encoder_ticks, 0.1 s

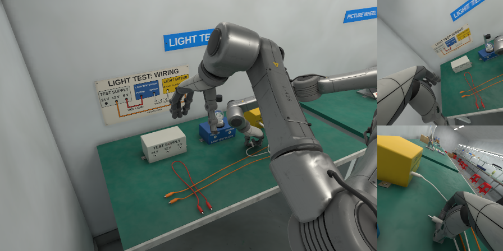R joints 72 5 -81 34 -109 106 -4, 609 -40 3, 10 -9 -99, -64 -77 1, 0, tips 18 40 123, 19 65 124, 7 47 80, -11 43 71. L joints -15 90 49 127 91 -86 34, 447 505 453, 0 0 -100, -100 0 0, 104, tips 9 10 133, 25 -112 135, 7 -113 135, -11 -113 131. Torso joints 768. Base. Camera 46 898 777, 64 -57 -52, -68 -73 -4
2867,2106,1121,2433,812,3258,2002,0,18,40,123,19,65,124,7,47,80,-11,43,71,1873,3076,2606,3494,3085,1070,2434,104,9,10,133,25,-112,135,7,-113,135,-11,-113,131,768,0,0,2048

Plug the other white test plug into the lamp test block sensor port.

2865,2105,1120,2431,811,3253,2000,0,20,61,112,23,43,111,7,47,76,-11,43,69,1874,3076,2607,3494,3085,1070,2435,104,9,10,133,25,-112,135,7,-113,135,-11,-113,131,767,0,0,2048
